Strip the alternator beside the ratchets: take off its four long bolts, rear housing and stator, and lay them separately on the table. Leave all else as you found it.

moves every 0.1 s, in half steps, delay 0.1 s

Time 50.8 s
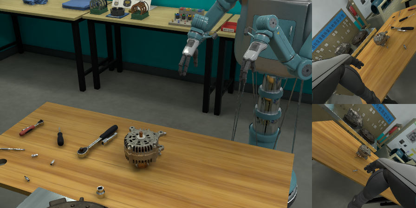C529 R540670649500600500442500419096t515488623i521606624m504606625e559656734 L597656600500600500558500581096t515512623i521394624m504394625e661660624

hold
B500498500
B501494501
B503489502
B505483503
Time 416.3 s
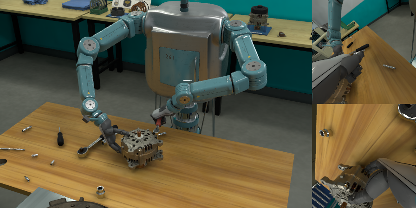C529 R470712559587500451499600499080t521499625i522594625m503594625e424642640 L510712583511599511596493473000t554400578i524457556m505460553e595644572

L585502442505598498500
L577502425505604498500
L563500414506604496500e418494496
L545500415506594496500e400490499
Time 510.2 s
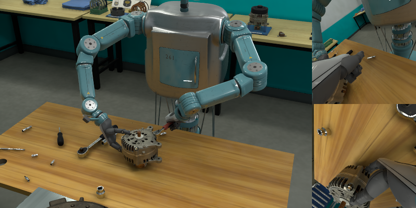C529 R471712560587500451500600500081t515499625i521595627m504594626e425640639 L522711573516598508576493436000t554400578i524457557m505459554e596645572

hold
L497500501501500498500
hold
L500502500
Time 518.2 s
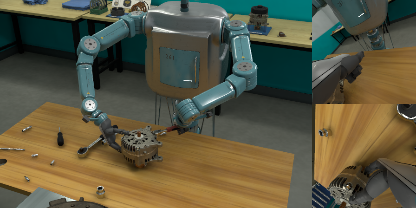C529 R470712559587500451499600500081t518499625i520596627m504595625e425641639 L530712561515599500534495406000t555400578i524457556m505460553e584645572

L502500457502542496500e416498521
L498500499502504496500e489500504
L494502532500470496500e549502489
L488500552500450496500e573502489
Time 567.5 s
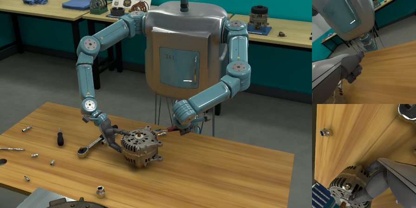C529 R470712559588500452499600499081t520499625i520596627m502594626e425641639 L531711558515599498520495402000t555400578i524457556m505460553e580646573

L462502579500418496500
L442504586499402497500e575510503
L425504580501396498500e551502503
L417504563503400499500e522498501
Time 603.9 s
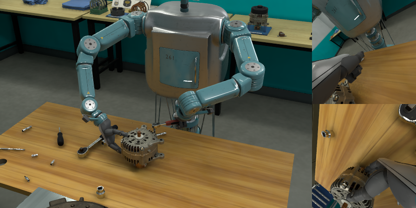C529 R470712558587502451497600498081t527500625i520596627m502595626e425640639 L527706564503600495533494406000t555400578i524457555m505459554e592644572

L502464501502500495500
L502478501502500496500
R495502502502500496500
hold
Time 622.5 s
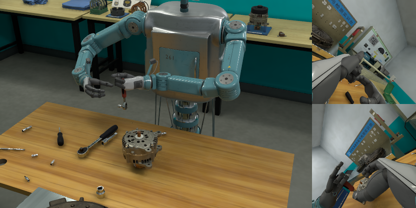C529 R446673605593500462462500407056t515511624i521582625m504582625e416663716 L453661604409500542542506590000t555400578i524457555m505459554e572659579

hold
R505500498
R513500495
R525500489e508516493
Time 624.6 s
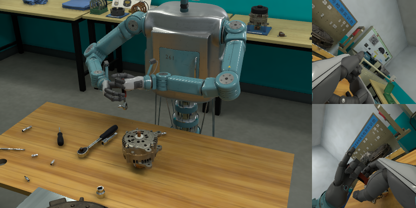C529 R468673596593500462462500407051t516514625i521580625m504580625e420673707 L453662604409501542542505590000t555400578i524457555m505459554e572659579

Rt500504500i500495500m500495500
Rt500504500i500495500m500495500
Rt499504500i500495500m500495500
Rt499504500i500495500m500495500
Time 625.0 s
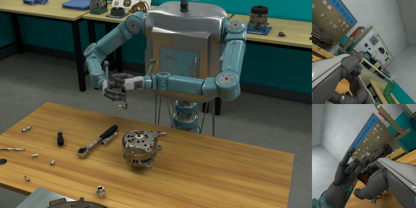C529 R468673596593500462462500407040t516519625i521573625m504573625e420673707 L453662604409501542542505590000t555400578i524457555m505459554e572659579

Rt500505500i500495500m500495500
Rt500505500i500495500m500495500
Rt500505500i500495500m500495500
Rt500505500i500495500m500498500
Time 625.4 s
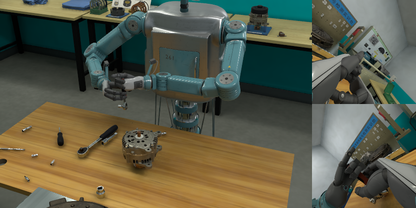C529 R468673596593500462462500407029t515524625i521567625m504568625e420673707 L453662604409501542542505590000t555400578i524457555m505459554e572659579

Rt500505500i501500500m500501500
Rt500505500i500501500
Rt500505500
Rt500505500
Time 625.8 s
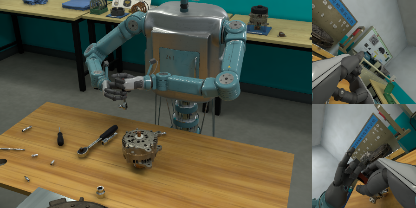C529 R468673596593500462462500407022t515530625i521566626m504567625e420673707 L453662604409501542542505591000t555400578i524457555m505459554e572659579

Rt500505500
Rt500505500
Rt500505500
Rt500505500
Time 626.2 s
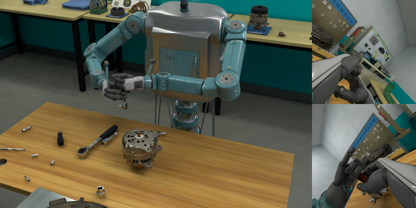C529 R468673596593500462462500407016t515536625i521566626m504567625e420673707 L453662604409501542542505590000t555400578i524457555m505459554e572659579

Rt500505500
Rt500501500i500498500m500499500
Rt501511495i500491497m500495498
Rt502522489i499483494m500491497
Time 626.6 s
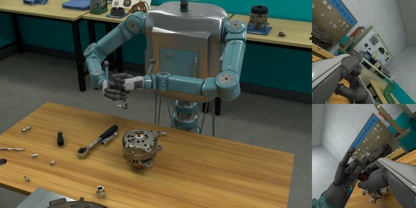C529 R468673596593500462462500407012t515540625i521567626m504567625e420673707 L453662604409501542542505590000t555400578i524457555m505459554e572659579

Rt504529484i499479492m500490496
Rt503525486
Rt503520489
Rt503518491m500499500
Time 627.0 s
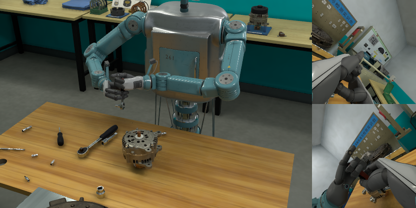C529 R469673596593500463463500407000t516549620i521560624m504558622e420673707 L453661604410500543543505590000t555400578i523457555m504459555e572659579

hold
Rt503519490i499483494
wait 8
Li500499498m501499496
Ri500482493m500498500 Lt504501501i499499517m501500518
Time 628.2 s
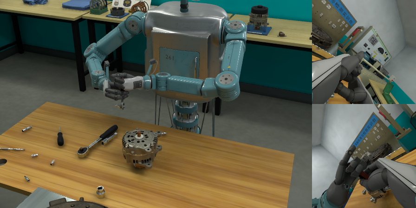C529 R469673596593500463463500407000t515549621i520560624m504558622e420673707 L453661604410500543543506590000t555400578i523457555m504459555e572659579

Lt507502501i499484540m501484543
Rt504518491m500497499 L503502499t508503501i500462547m500458552
Rt504519490 Lt506503501i501462532m500454537
Ri498486494 Li501476511m500471514
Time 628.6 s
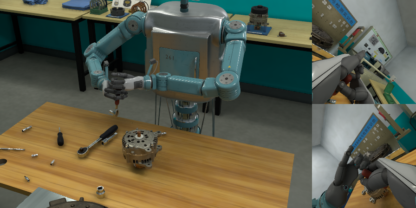C529 R468673596593500462462500407000t514552620i522557623m504558623e420673707 L453661604409501542542505590000t562403579i522436600m505436605e572659579

Li500491501m500489502
Rt501490505i500500502m500500503 Li500497500
hold
Ri501498501m500498502
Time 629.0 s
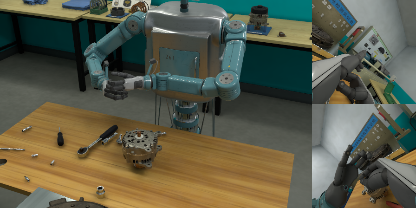C529 R468673596593500462462500407000t514549622i521559625m504558625e420673707 L453662604409501542542505590000t564404580i523420605m505416611e572659579

Ri500494500m500495500
Ri500494500m500494500
Ri500494500m500495500
Rt502513495i499491496m501496498e508510501
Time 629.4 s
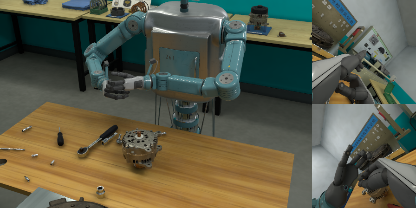C529 R468673596593500462462500407000t515543625i521554626m504553626e420673707 L453662604409501542542505590000t564404580i523419605m505416611e572659579

Rt503523490i498485493m501494496e518522504
Rt502520492i499488494e527530503
Rt502512495i500492496m500497498e533534504
Rt501503499i501497499m499500500e540538503
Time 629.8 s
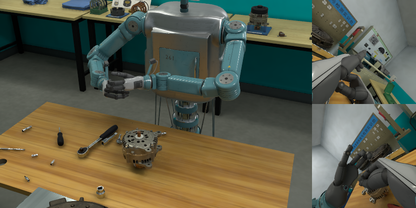C529 R468673596593500462462500407000t514546623i521552625m504551624e424677708 L453661604409501542542505590000t564404580i523419605m505416611e572659579

Rt501500499i500499499m500501500e546540501
Rt500495500i500503500m500505501 L503494499
R497502501t500485501i501512501m500513501e515514500 L508486497
Rt500476501i500520501m500520501 L514474493
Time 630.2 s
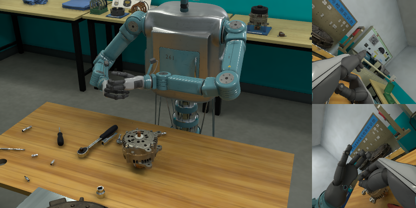C529 R468673596593500462462500407000t514543623i522555625m504555625e431684708 L454661604409501542542505590000t564404580i523419605m505416611e572658579

R495504502t500478500i500518500m500518500 L522464490
R495504502 L538458484
R494504504m500504500 L554462478
R494504504t501498500i499501500 L572470471
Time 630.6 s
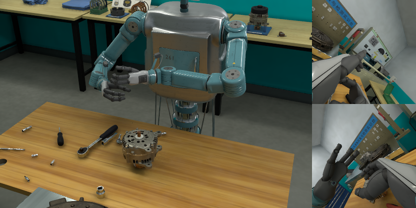C529 R467674596593500462462500407040t514519624i522574626m504574625e433685708 L460653601409501542542505591000t564404580i523419605m505416611e577653576

R492506503t501500501 L585480466
R493506501 L594490461
R495506502501500503500i500499500 L598496458
R496506500505502509500 L597502456499500497500
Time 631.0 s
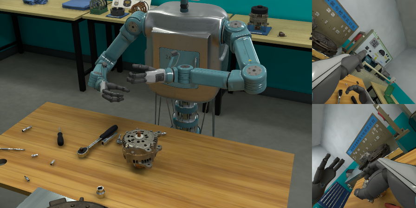C529 R466675597593500462462500407041t515519625i521575626m504575626e433685709 L478650594409501542542505591000t564404580i523419605m505416611e596649573

R497508497509502515500 L594510452
R501508492514504522500 L586520445499500493500
R505510489518504528500 L582532440498498490500
R505508489518504532500 L577538436497498488500
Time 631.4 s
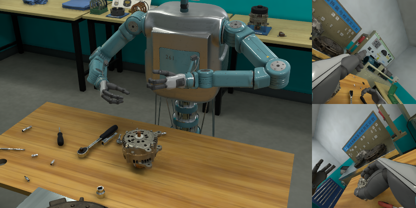C529 R466678596591515461460503408041t515519625i521574626m504575626e426679709 L498653583409505541542504591000t564404580i523419605m505416611e619646579

R505510489518504532500 L575542435495498487500
R505510489518506532500 L573544434496498485500
R506512487520506533500 L573546434496498485500
R504510486519506535500 L573544434496498485500
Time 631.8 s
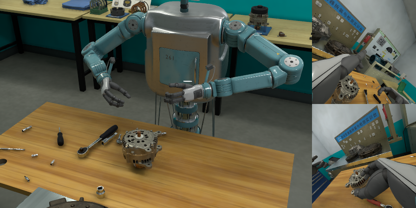C529 R467681594583541462457505410041t515519625i521574626m504575626e418670704 L514662569410515540541503591000t564404580i523419605m505416611e635646587

R507512485519506535500 L574544432496496485500
R507512485520506533500 L574544432496496485500
R507510485520506533500 L573544434497498488500
R508510486520506533500 L566540440497498488500
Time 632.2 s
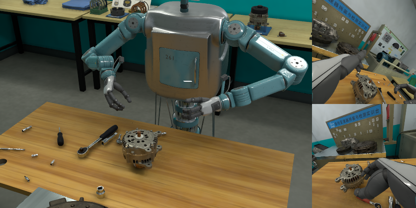C529 R467684591568565466451506413041t515519625i521574626m504575626e419674695 L530672555411526537539501592000t564404580i523419605m505416611e642651596

R508512486519506535500 L558534449496498489500
R508512486519504535500 L543524462497498492500
R508514486520504533500 L529516474498498495500
R508514486520506533500 L514508484
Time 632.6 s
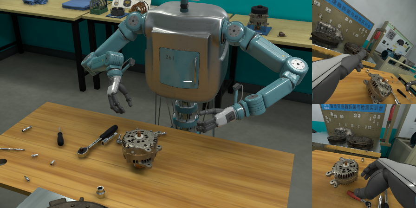C529 R468687588548584475447505416041t515519625i521574626m504575626e421676680 L541679546413533536538500593000t564404580i523419605m505416611e644653600

R508514486520506533500
R508514486520504533500 L500500500
R509514484520504533500
R509518484518506532500
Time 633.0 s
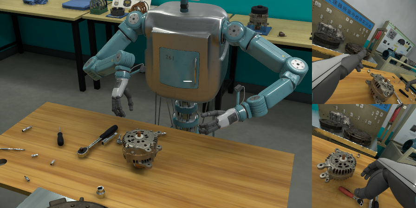C529 R469691586526596486442504419041t515519625i521574626m504575626e426675665 L542679544413534535538500593000t564404580i523419605m505416611e644654600

R509522484518506532500
R508534488516504527500 L500500500501500498500
R506550492512502521500
R504568495508502512500 L500500500500500500500
